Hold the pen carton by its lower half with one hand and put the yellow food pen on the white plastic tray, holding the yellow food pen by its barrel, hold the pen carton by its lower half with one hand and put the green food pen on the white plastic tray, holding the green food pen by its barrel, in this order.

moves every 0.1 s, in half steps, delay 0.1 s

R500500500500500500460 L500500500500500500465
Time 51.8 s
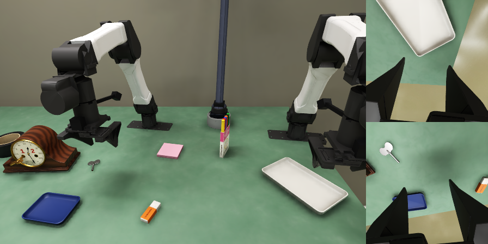C527 R438586386501600499597499476075 L582587352499600499598501478075

R507502500499502498460 L501500502498508497500
R519502499498506494460 L502500503494520495500
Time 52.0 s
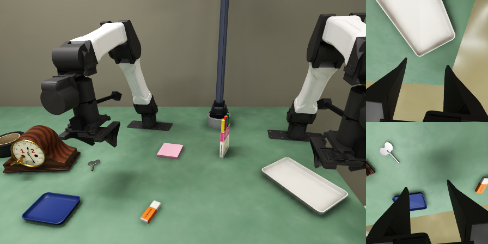C527 R438586386501600499597499476057 L582587352499600499597501478057

R530504501498508489500 L502500511492536491500
R540502502498510487500 L498496518489548488500
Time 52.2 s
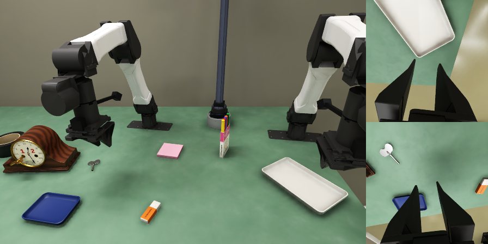C527 R439587386501600500597499476028 L582587352500600499597500475040

R548502506499512484500 L492494524488556486500
R553500510499512484500 L490492528490560485500
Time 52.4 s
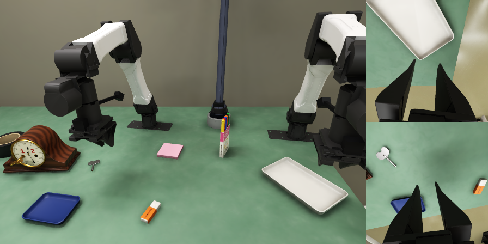C527 R441587386504600500597496474028 L581587355502600498593498464040

R553500515502512484500 L490492528490560485500
R553500515503510483500 L491492530492560484500
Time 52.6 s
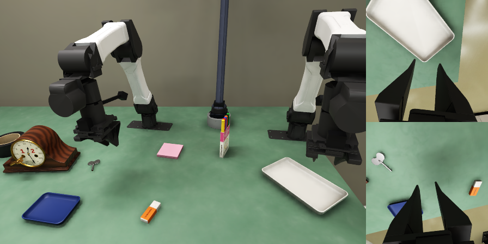C527 R445588388507600500596493473028 L580586358504600496588494452040

R552500516504510485500 L491490530492560484500
R553498517504510485500 L491490530492560484500
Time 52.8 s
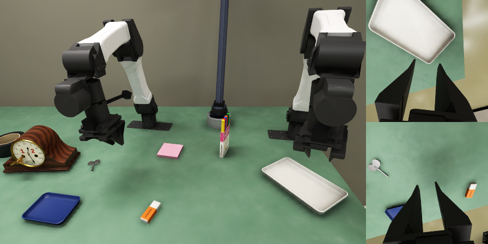C527 R448588389511599501595490471028 L579586361507600494580491440040

R552498520504510485500 L491490530490558485500
R553496517506510484500 L491490530490558485500
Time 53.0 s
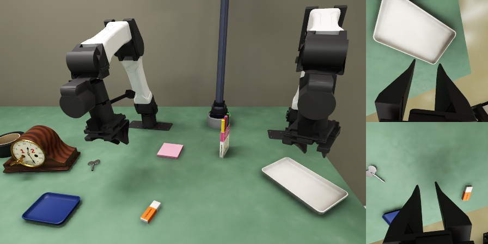C527 R452588390514599503594488470028 L577585364509599491570488430040

R553496517506510484500 L489490529490558485500
R552494516506510484500 L487488528490558485500
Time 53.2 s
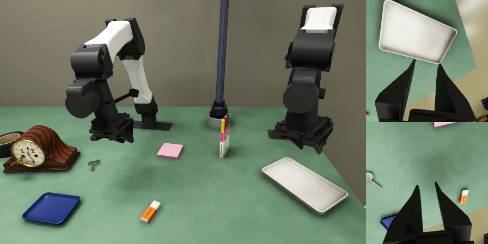C527 R455588392517598504594485468028 L576584367510599488560485421040

R553492517506512484500 L487488528492558484500
R553492517506512484500 L487488528492558484500
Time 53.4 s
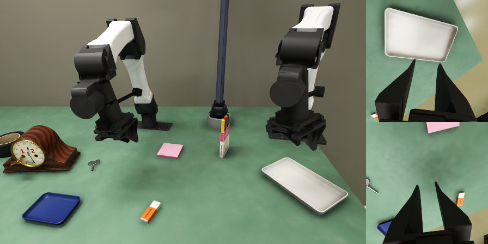C527 R458588393520598505593483467028 L575584370511598485548482414040

R552492520508510483500 L487488528492558484500
R552492520508510483500 L487490531492558484500
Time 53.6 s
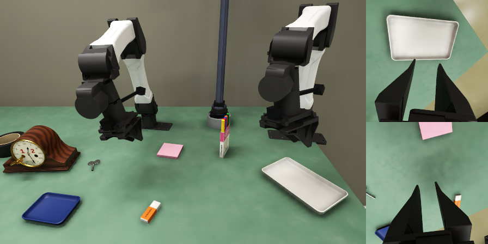C527 R462588394523597506591480465028 L573583373512598482535479409040

R552492520509510484500 L485490532493560486500
R553490517509510484500 L485490532493558486500
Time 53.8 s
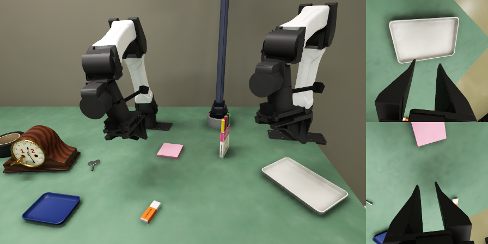C527 R465587396527596508590478463028 L572583376513597479522477405040

R553490517509510484500 L484492530493558486500
R553490517509512484500 L484492530491558487500
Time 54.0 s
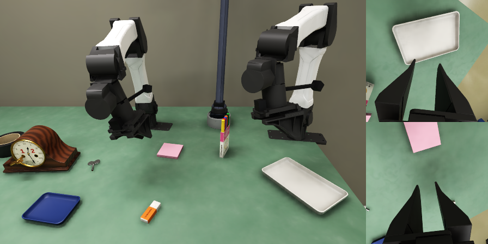C527 R468587397530595509589476461028 L571582380512596477507476403040

R553490517509512484500 L486494529491558487500
R553488517509512484500 L487494531491558487500
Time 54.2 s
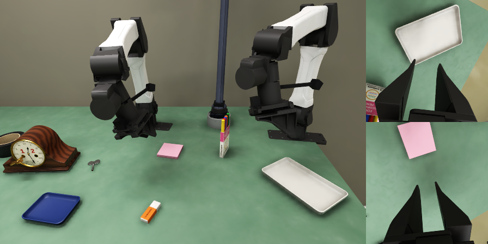C527 R472587399533594511588474460028 L569582383512596474493475404040

R553486515509510484500 L487494531491558487500
R555486513509510484500 L487496531491558487500
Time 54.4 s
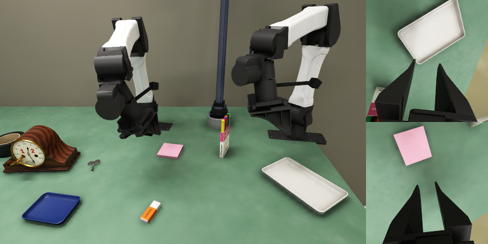C527 R475586400536593512586472458028 L568582386510595471479474406040

R552486513509510484500 L486496529491558487500
R552486513509510484500 L486498529491558487500
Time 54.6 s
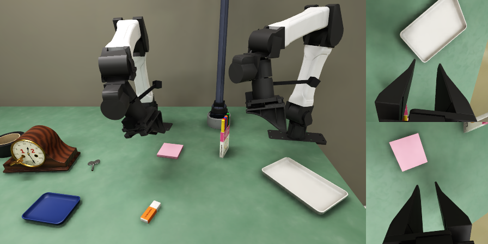C527 R479585401539591514585471456028 L567582389508594468465473410040

R551486514509510484500 L485498527491558487500
R549484512508510483500 L483500528491558487500
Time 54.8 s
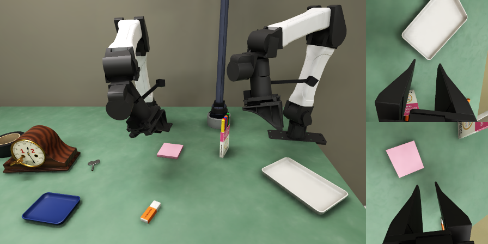C527 R482585403542590515583469454028 L566582392507594466452473416040

R549484512509510484500 L483500528491558487500
R550480510509510484500 L481502530490558490500
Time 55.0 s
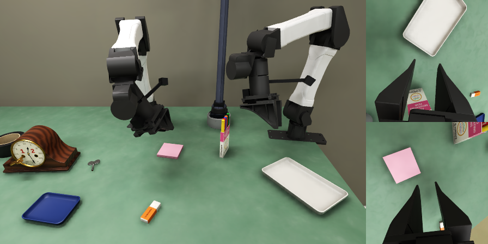C527 R485584404545588516582467452028 L565582395504593464441474424040

R552480508510510483500 L480502528490556490500
R553480510510510483500 L480504528490556490500
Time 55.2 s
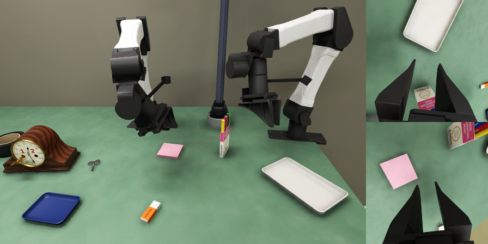C527 R488583405547586518580466451028 L564582398502593462430474434040

R552480513510510483500 L480504528490558490500
R553480515510508483500 L480504528489558491500
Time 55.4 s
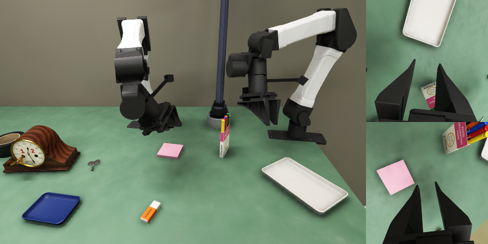C527 R492582406550584519578465449028 L563583400499592461421475444040

R552478513512508485500 L479504529489558491500
R551478511513508484500 L479506529489558491500
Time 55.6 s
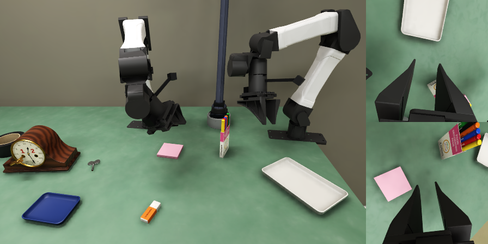C527 R495581407553582521577464447028 L562584403495592460413476456040

R550476510513508484500 L476506528489558491500
R548474511513508484500 L474508530489558491500
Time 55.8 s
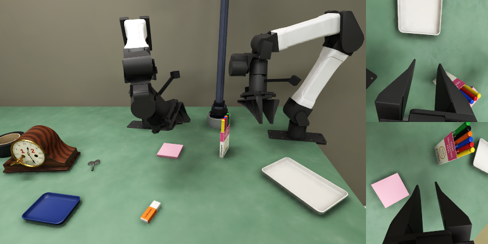C527 R498580408556580523575463446028 L560584406491591459408477469040

R547474512514508485500 L471510532488558489500
R548472513514508485500 L469510533488558489500
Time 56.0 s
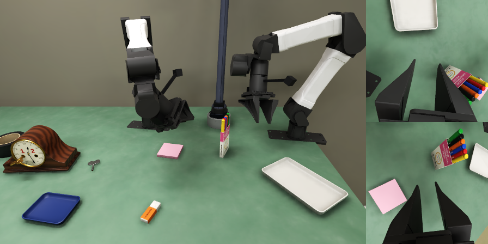C527 R501579409558578524574462445028 L560585408489591459405479479040

R546472515516508484500 L470512535487558492500
R545470513517508486500 L468512534487558492500
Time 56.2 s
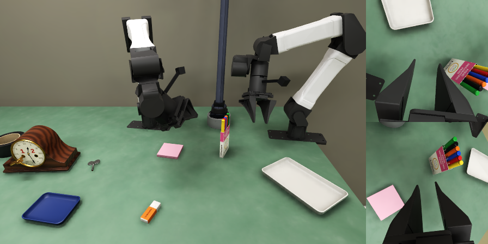C527 R505577411561575526572462442028 L557586411485590459402482497040

R542468512517506486500 L466512535487558492500
R541468514517506486500 L460512537486558493500
